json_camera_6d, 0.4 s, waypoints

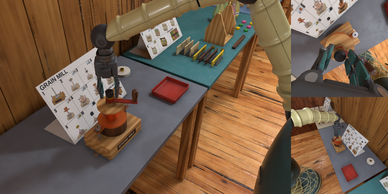R -143 -23 1029, 0 78 63, 100 -5 6, 44. Base. Camera 903, 0 -77 -63
{"arm": {"position": [-0.143, -0.023, 1.029], "rotation": [-0.079, -0.626, 0.776, 0.997, -0.047, 0.063], "gripper": 0.044}, "base": [0.000, 0.000, 0.000]}

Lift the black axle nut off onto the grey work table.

{"arm": {"position": [-0.143, -0.023, 1.029], "rotation": [-0.085, -0.627, 0.775, 0.996, -0.050, 0.069], "gripper": 0.004}, "base": [0.000, 0.000, 0.000]}
